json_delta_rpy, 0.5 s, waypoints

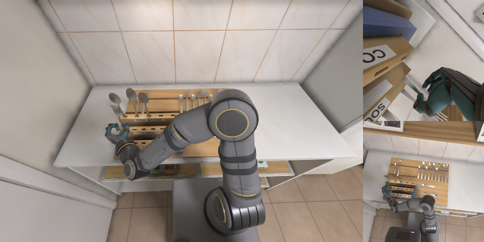R 352 386 143, 100 -2 -6, 2 100 0, 7, tips 14 26 91, 15 53 91, 5 37 62. Base. Head -2 53. Camera 13 157 595, 60 -2 -80, -3 -100 0

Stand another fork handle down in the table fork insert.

{"arm": {"position": {"x": -20.1, "y": -1.3, "z": 0.0}, "rotation": {"roll": 0.0, "pitch": -0.1, "yaw": 0.2}, "grip": 0.09, "thumb": {"thumb_x": 0.0, "thumb_y": -0.4, "thumb_z": 0.0}, "index": {"index_x": 0.0, "index_y": -0.6, "index_z": -0.1}, "middle": {"middle_x": 0.0, "middle_y": 0.1, "middle_z": 0.2}}, "head": {"pan": -0.5, "tilt": -0.2}}
